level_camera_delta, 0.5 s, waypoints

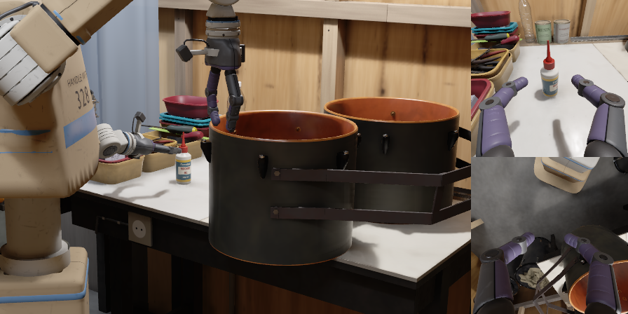R -18 283 1376, 1 100 -1, -44 1 90, 44, tips 0 -31 146, 0 30 147. L -186 512 2097, 58 26 77, 80 0 -60, 64, tips 0 41 146, 0 -40 147. Camera 628, 0 25 97, 100 -1 0

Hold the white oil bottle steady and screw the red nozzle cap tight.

done
